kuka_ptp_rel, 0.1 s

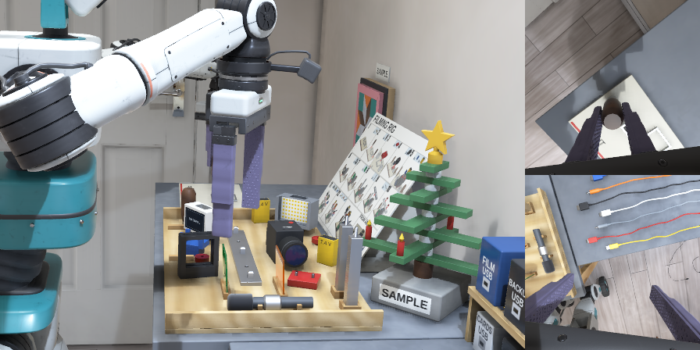R joints 132 82 -105 117 -72 111 -117, 330 -389 253, 0 0 -100, -42 -91 0, 128. L joints 94 65 -107 39 -79 83 -150, 452 671 76, 0 0 -100, 84 -54 0, 33. Torso joints 386. Base. Camera 168 -1322 535, 20 95 -24, 98 -19 5

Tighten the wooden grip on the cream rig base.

R: PTP_REL {A1 -0.01, A2 0.04, A3 -0.01, A4 -0.02, A5 -0.03, A6 0.00, A7 -0.06}
L: PTP_REL {A1 0.24, A2 -0.05, A3 -0.08, A4 0.30, A5 -0.49, A6 0.18, A7 -1.08}
L: GRIP(47.8)
